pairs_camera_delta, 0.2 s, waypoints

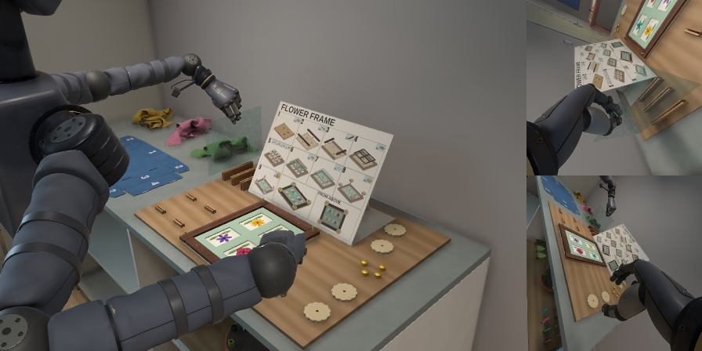R 33 178 859, 21 65 73, -2 -75 66, 48, tips 15 15 125, 23 78 126, 6 78 125, -10 40 66, -21 39 60. L -97 -188 1580, 40 64 66, -65 -31 69, 0, tips 16 -40 124, 24 -52 125, 7 -52 124, -10 -41 57, -22 -41 52. Base. Camera 748, -5 -90 -44

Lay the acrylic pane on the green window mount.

R: position x=+0 y=+0 z=+0 thumb thumb_x=+0 thumb_y=+0 thumb_z=+0 index index_x=+0 index_y=+0 index_z=+0 middle middle_x=+0 middle_y=-1 middle_z=+0 ring ring_x=+0 ring_y=+0 ring_z=+0 little little_x=+0 little_y=+0 little_z=+0 | L: position x=-2 y=-18 z=-9 rotation rx=+0.0 ry=-0.1 rz=+0.1 thumb thumb_x=+3 thumb_y=-32 thumb_z=-16 index index_x=-5 index_y=+18 index_z=-9 middle middle_x=-3 middle_y=+13 middle_z=-7 ring ring_x=+0 ring_y=-1 ring_z=-1 little little_x=+0 little_y=+0 little_z=+0 | base forward=+0 left=+0 turn_left=+0.0
